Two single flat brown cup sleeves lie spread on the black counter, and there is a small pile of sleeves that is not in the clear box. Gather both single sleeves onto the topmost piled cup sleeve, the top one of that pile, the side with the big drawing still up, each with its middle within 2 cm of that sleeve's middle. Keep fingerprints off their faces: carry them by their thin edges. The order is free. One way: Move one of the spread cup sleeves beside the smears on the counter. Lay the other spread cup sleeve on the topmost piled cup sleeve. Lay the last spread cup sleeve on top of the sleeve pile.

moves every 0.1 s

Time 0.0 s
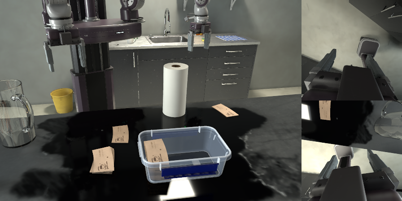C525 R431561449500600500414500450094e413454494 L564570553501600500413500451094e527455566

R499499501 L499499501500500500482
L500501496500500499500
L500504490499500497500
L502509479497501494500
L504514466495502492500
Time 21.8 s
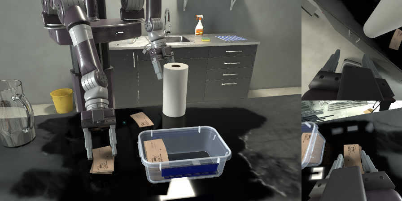C525 R469604383518567428403500476055e434517468 L521589501527590465421500439071e502468530

hold
hold
hold
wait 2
R499493504500500501500
R499487509
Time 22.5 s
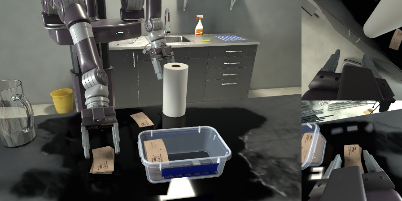C525 R470602384518567428403499476071e435515468 L521589501527590465421500439071e502468530

R501486523500499502500
R503488538499498502500
R509492548499497502500
R514496551500496501500
R518499550500496500500
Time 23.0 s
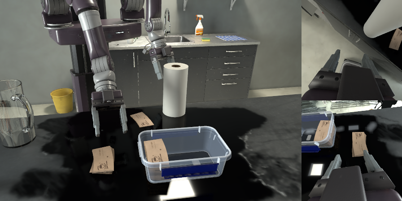C525 R473598403519567428404497471071e439502476 L521589501527590465421500439071e502468530

R521500549500496500500
R523500547501496500500
R525500547501495499500
R526503547501495498500
R525506546501495498500
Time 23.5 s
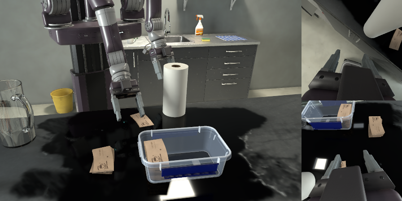C525 R488599431527567431407499463071e449497488 L521589501527590465421500439071e502468530

R522508541500496499500
R517511535500496499500
R511511523
R505509512501498500500
R501505505
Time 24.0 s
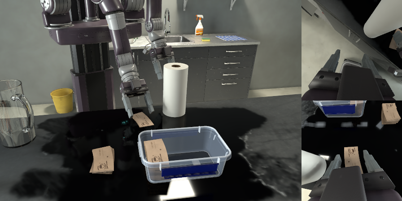C525 R495604444531567432409500459071e456501497 L521589501527590465421500439071e502468530

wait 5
R499499500
hold
hold
hold
R499500501
R500502501
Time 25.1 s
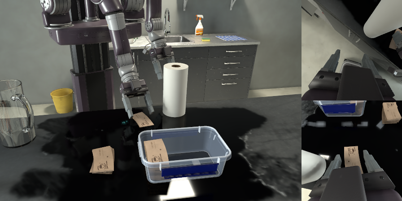C525 R495605444531567433409500458071e456502497 L521589501527590465421500439071e502468530

R500503501
R500502501
R499503502
R499503502
R499503501
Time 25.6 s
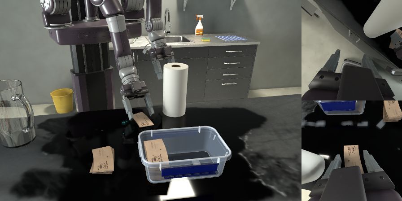C525 R495607444531567433409500458071e456503497 L521589501527590465421500439071e502468530

R499503500
R499503500
R499503501
R499499501
hold
